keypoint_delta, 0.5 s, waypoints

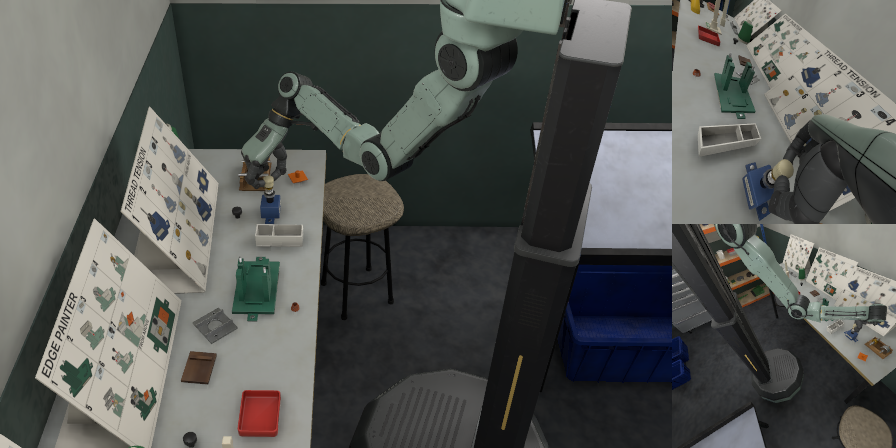R -188 1214 1547, 1 100 -1, -77 1 -63, 10, tips 22 35 129, 24 75 131, 8 54 76, -14 51 67. Base. Camera 1313, 0 66 75, 100 1 0

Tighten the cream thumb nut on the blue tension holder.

R504499500493501479501500523t501505498i501494497m500500500r500500500 B500500500
